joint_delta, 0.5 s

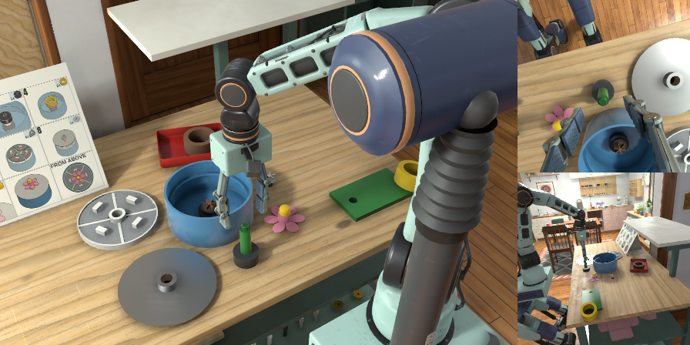R joints 58 18 91 121 -20 61 43, 358 138 136, -1 1 -100, 0 100 1, 68. Torso joints 221. Camera -370 543 932, 65 -40 -64, -53 -85 -1

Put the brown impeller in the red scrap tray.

R279621303315405590506500
